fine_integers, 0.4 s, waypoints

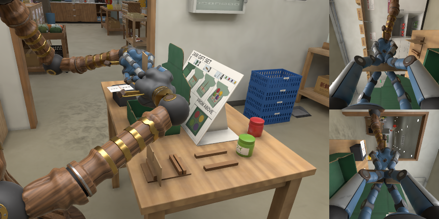R 547 -68 240, 1 100 0, 71 -1 71, 5, tips 0 -12 178, 11 -1 178, -1 12 178, -12 0 178. L 548 -25 242, -1 -100 -1, -70 2 -71, 31, tips 0 26 179, 26 0 179, 0 -25 179, -25 0 179. Base. Camera 326 -882 505, 31 85 -42, 94 -33 4
54727,-6833,23995,-7364,-17551,-17677,459,0,-1191,17794,1110,-53,17809,-56,1227,17757,-1189,31,17847,54759,-2538,24190,7224,-17780,17456,3099,0,2574,17907,2571,14,17880,3,-2485,17881,-2526,16,17877,0,0,0

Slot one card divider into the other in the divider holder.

54731,-6803,23998,-7365,-17558,-17675,0,-100,-92,17094,-490,241,16809,343,-174,16957,511,-669,16747,54730,-2530,24165,7250,-17776,17466,2108,0,1995,17909,2071,14,17879,3,-1965,17885,-2026,16,17877,1,18,2
